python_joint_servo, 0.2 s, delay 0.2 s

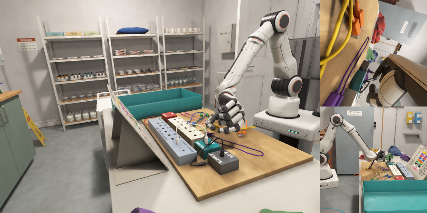R joints 16 17 126 -47 -67 -23, 707 14 98, 94 -3 -34, 6 100 7, 6, tips 25 47 155, 25 87 157, 9 62 105, -14 57 94, -30 56 84. Torso joints 390. Base. Camera 1209 407 388, -53 -80 -29, -82 57 -6
arm.servo_j([0.271, 0.305, 2.201, -0.812, -1.175, -0.395])
arm.gripper.move(0.006)
arm.move_thumb(0.025, 0.047, 0.155)
arm.move_index(0.025, 0.087, 0.157)
arm.move_middle(0.009, 0.062, 0.105)
arm.move_ring(-0.014, 0.057, 0.094)
arm.move_little(-0.030, 0.056, 0.084)
torso.move(0.390)
base.move(0.000, 0.000, 0.000)

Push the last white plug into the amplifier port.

arm.servo_j([0.256, 0.312, 2.185, -0.809, -1.133, -0.389])
arm.move_index(0.025, 0.086, 0.156)
arm.move_middle(0.009, 0.062, 0.106)
